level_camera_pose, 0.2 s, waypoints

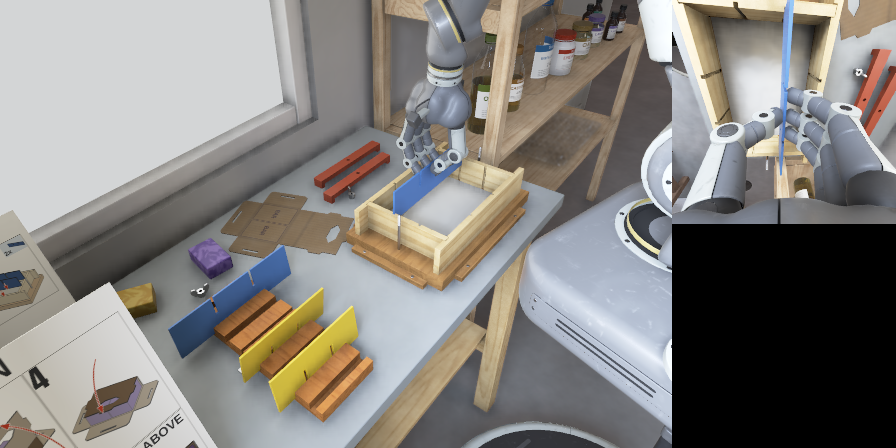R 153 542 853, -6 100 6, -75 -8 66, 0, tips 0 -12 175, 30 10 178, 0 10 177, -30 10 178. Camera 675, -4 62 78, 100 6 0
R538636463494600506425492566000t500500500i500500500m500500500r500500500

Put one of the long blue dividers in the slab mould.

R538640463t500516492i500491496m500491496r500491496
